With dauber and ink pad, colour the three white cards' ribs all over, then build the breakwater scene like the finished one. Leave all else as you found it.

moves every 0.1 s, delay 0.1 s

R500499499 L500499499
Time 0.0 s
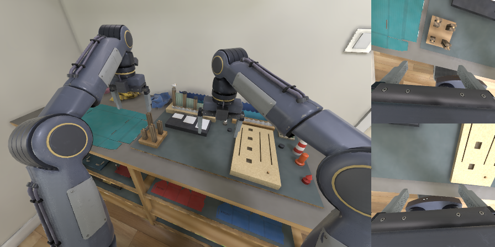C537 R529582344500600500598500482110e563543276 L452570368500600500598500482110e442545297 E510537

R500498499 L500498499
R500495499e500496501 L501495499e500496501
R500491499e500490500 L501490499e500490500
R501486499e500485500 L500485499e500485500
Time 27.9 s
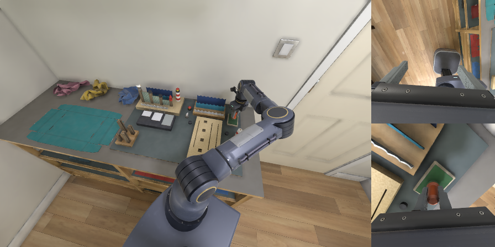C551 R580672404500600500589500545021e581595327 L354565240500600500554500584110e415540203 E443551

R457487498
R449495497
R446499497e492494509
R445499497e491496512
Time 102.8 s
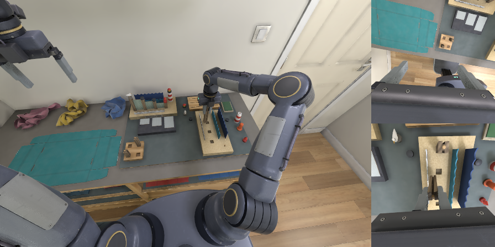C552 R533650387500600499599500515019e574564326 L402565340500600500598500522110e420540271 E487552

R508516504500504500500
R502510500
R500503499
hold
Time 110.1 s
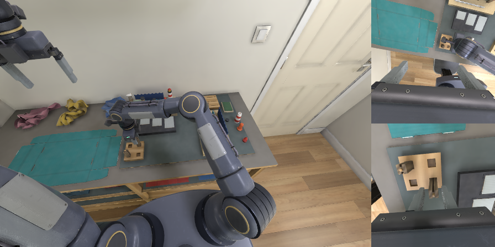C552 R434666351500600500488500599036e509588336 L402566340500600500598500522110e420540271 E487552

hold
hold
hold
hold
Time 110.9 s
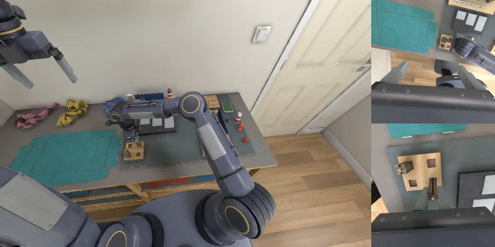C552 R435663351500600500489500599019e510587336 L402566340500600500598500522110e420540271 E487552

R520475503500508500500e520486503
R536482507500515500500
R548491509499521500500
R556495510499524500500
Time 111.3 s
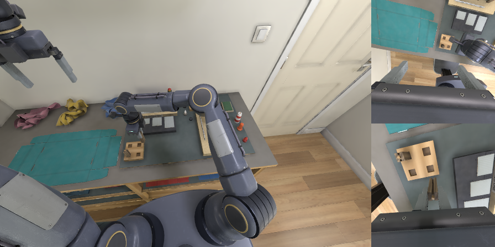C552 R448656354500600500509500600019e523578338 L402565340500600500598500522110e420540271 E487552

R557498510500524500500
R555498510500523499500e545485500
R554498510499523499500e543488498
R555498510500524500500e543486494
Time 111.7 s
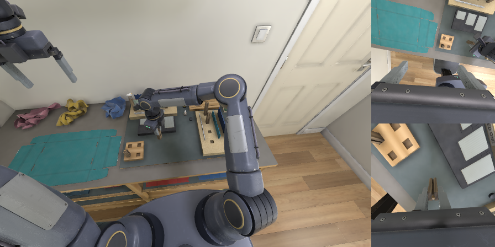C552 R471655358500600500542500591019e542571337 L402565340500600500598500522110e420540271 E487552

R555499510500524500500e540485490
R555498509500524499500e537486488
R555498510500524499500
R555498510500524500500
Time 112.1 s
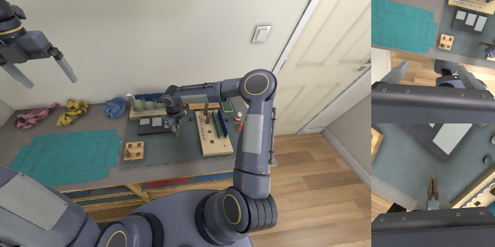C552 R491655362501600500568500573019e555566334 L402566340500600500598500522110e420540271 E487552

R555498510500524500500
R554498510500523499500
R554498510499523499500e527493483
R554499510500523500500e526495484
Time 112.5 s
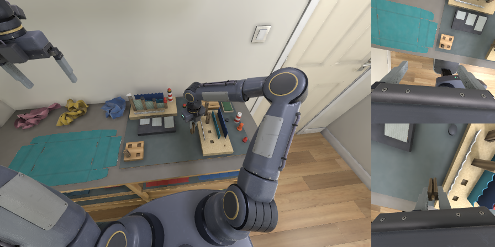C552 R514654367501600500589499546019e568560326 L402565340500600500598500522110e420540271 E487552

R553500509500523500500e523495484
R546504508500520500500e517497488
R535509506500516499500e511502495
R520514504500509499500
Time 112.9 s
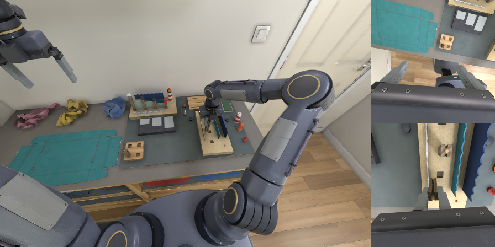C552 R534656371500600499599500516019e578558319 L402565340500600500598500522110e419540271 E487552

R510516501500504500500
R503511500
hold
hold
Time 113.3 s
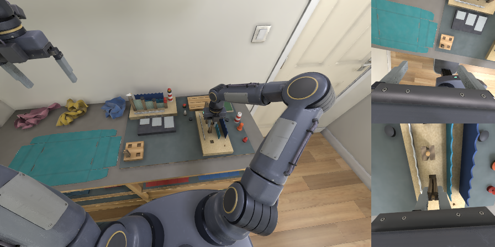C552 R538661372500600499600500510019e580560320 L402565340500600500598500522110e420540271 E487552

hold
hold
hold
R499499499
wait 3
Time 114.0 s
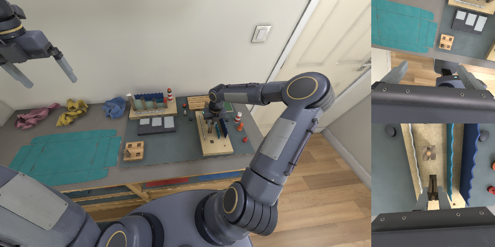C552 R538661372500600499599500510019e579560320 L402565340500600500598500522110e420540271 E487552

R500500500
R500501502501501500500
R500502503
R500503502
R500504500501500501500
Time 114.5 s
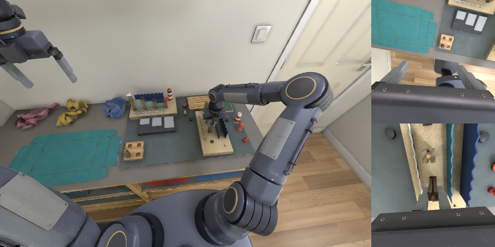C552 R538662373500600500600500509019e579561321 L402565340500600500598500522110e420540271 E487552

R500504499
R500505499
R500506499
R500505499
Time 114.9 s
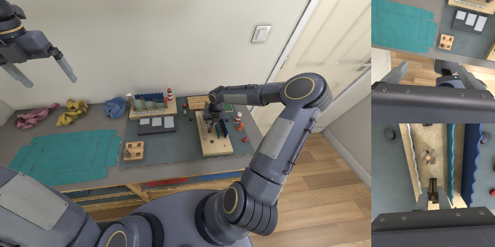C552 R538664373500600501600500509019e579562322 L402565340500600500598500522110e420540271 E487552

R500504498
R500503498
hold
hold
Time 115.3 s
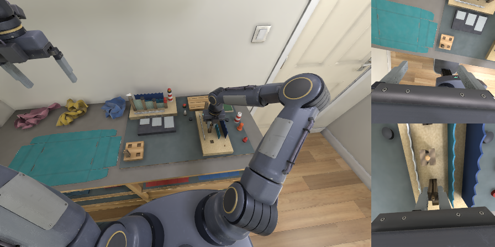C552 R538666373500600501600500509019e579562322 L402565340500600500598500522110e420540271 E487552

hold
R500499499500500500513
hold
hold
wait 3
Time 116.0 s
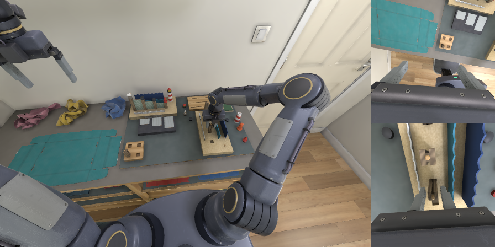C552 R538665373500600501600500509032e579562322 L402565340500600500598500522110e420540271 E487552

R500494499
R500485499
R498475498500499500500
R494470497500498500500
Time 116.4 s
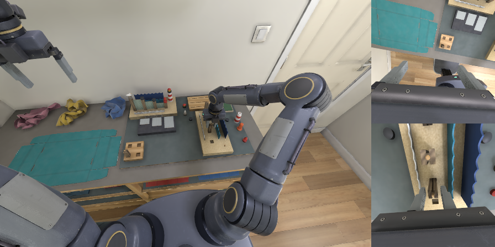C552 R538663373499600501600500509032e579561321 L402565340500600500598500522110e420540271 E487552

R483474493500493500504
R468485489500487499500
R456494485500483499500e485503511
R450500482500480500500
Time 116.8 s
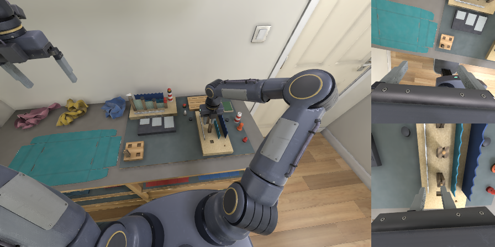C552 R530653371500600501598500519035e576557319 L402565340500600500598500522110e419540271 E487552

R448503481500479500500
R448504482500480500500
R448504482500480500500
R449504482500479500500e472512519
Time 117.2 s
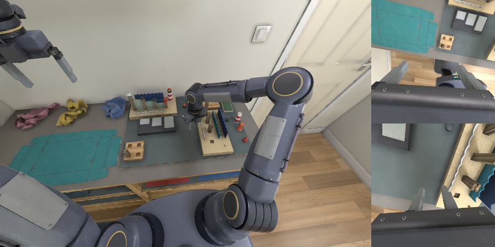C552 R506654362500600500587500550036e564560327 L402565340500600500598500522110e420540271 E487552

R448504481500479500500e470514519
R447504481500479501500
R449503482500480501500
R448503482500479500500
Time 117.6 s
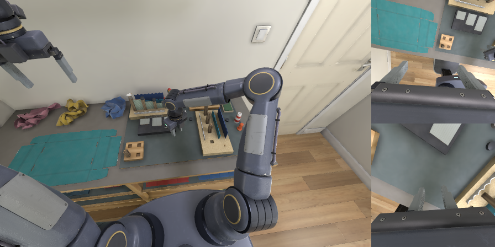C552 R487656356500600500570500571036e554564332 L402565340500600500598500522110e420540271 E487552

R448504482500479500500
R448504481500479500500e458518509
R449504482500480501500
R449504482500479501500
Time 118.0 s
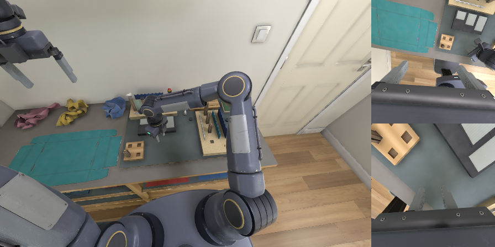C552 R465658349500600500545500589036e537570336 L402566340500600500598500522110e420540271 E487552

R450503482500479500500
R450503482500480500500
R450504483500480501500e455521492
R450504483501480501500e456523489
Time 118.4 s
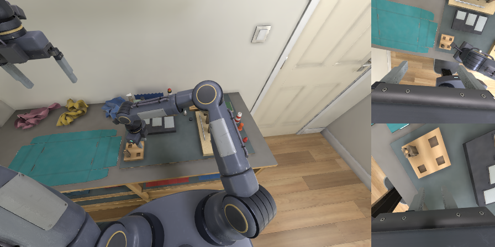C552 R443660341501600500517500599036e518578336 L402566340500600500598500522110e420540271 E487552

R457503484501482501500
R469501488500487500500
R482500493500492500500
R493500497
